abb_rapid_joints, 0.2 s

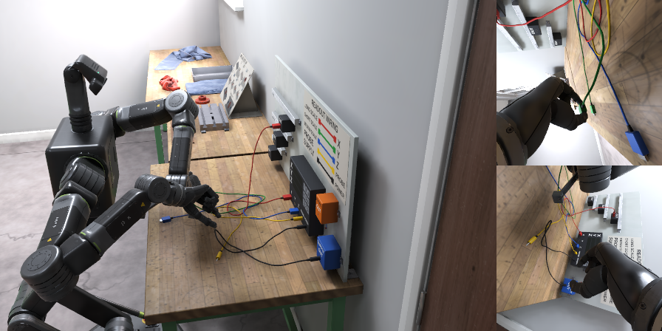R joints 139 103 -119 139 84 -54 -45, 379 -328 192, 67 -24 -71, 34 94 0, 19, tips 15 23 124, 15 71 125, 7 43 74, -10 40 66, -22 39 59. L joints 110 -15 -120 98 106 -115 116, 296 50 73, -41 68 -61, -86 -52 0, 9, tips 15 -29 124, 16 -61 125, 7 -45 63, -10 -43 56, -22 -42 51. Torso joints 293. Base. Camera 305 -1442 908, 14 89 -44, 99 -17 -3
T_ROB_R: MoveAbsJ [138.8,103.1,-118.7,138.6,84.2,-53.9,-44.8], vmax, fine, tool0;
T_ROB_R: g_MoveTo 19.0;
T_ROB_R: Set_thumb [15.2,23.3,123.9];
T_ROB_R: Set_index [15.0,71.4,125.5];
T_ROB_R: Set_middle [6.5,43.3,73.9];
T_ROB_R: Set_ring [-9.9,40.2,65.8];
T_ROB_R: Set_little [-21.7,39.2,59.1];
T_ROB_L: MoveAbsJ [109.7,-15.0,-120.0,98.1,106.2,-115.1,116.1], vmax, fine, tool0;
T_ROB_L: g_MoveTo 8.9;
T_ROB_L: Set_thumb [14.9,-29.3,124.0];
T_ROB_L: Set_index [15.5,-61.1,125.4];
T_ROB_L: Set_middle [6.9,-45.2,62.7];
T_ROB_L: Set_ring [-10.0,-43.2,55.8];
T_ROB_L: Set_little [-21.8,-41.9,51.2];
Set_torso [293.3];
Set_base [0.0,0.0,0.0];

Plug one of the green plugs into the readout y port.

T_ROB_R: MoveAbsJ [139.0,103.1,-118.5,138.6,84.5,-54.2,-44.8], vmax, fine, tool0;
T_ROB_R: g_MoveTo 19.7;
T_ROB_R: Set_thumb [15.3,23.3,124.0];
T_ROB_R: Set_index [15.0,71.2,125.4];
T_ROB_R: Set_middle [6.5,43.4,73.6];
T_ROB_R: Set_little [-21.4,38.9,58.3];
T_ROB_L: MoveAbsJ [111.1,-17.2,-118.9,98.3,100.1,-115.0,109.2], vmax, fine, tool0;
T_ROB_L: g_MoveTo 0.0;
T_ROB_L: Set_thumb [16.0,-42.0,120.3];
T_ROB_L: Set_index [17.3,-49.2,121.7];
T_ROB_L: Set_middle [6.8,-44.9,63.3];
T_ROB_L: Set_ring [-10.2,-43.5,55.6];
T_ROB_L: Set_little [-21.3,-41.3,52.0];
Set_torso [291.9];
Set_base [-0.1,-0.1,0.0];
